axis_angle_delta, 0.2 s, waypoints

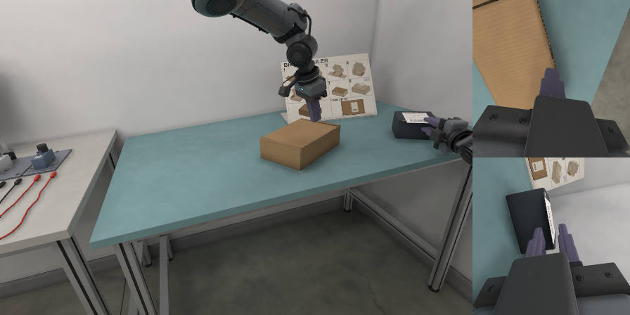R 337 -305 76, 92 -39 1, -1 0 100, 24. L 451 64 150, 5 -29 -96, -99 8 -7, 0. Base. Camera -196 567 408, 85 -30 -43, -37 -92 -10

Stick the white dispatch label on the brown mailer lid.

right position: 1.3 -0.6 -0.1; rotation: 0.35 0.93 -0.12 0.4
left position: 0.0 0.0 0.0; gripper: 0.0
base: 0.0 0.0 0.0
